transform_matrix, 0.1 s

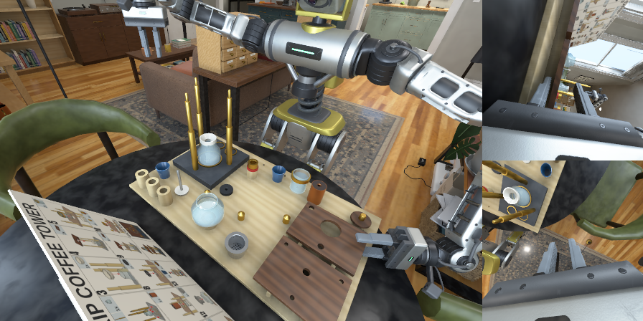R 385 -370 1103, 0 0 -100, 65 -76 0, 24. L 377 366 804, 51 -85 -8, 4 -7 100, 44. Base. Camera 792 312 1296, -61 -47 -64, -64 77 4
right matrix: 0.760 0.650 0.000 0.385 0.650 -0.760 -0.002 -0.370 -0.001 0.001 -1.000 1.103; gripper: 0.024
left matrix: 0.856 0.042 0.514 0.377 0.516 -0.070 -0.854 0.366 0.000 0.997 -0.081 0.804; gripper: 0.044
base: 0.000 0.000 0.000

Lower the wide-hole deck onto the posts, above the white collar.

left matrix: 0.856 0.043 0.515 0.377 0.516 -0.070 -0.854 0.366 -0.001 0.997 -0.082 0.804; gripper: 0.008
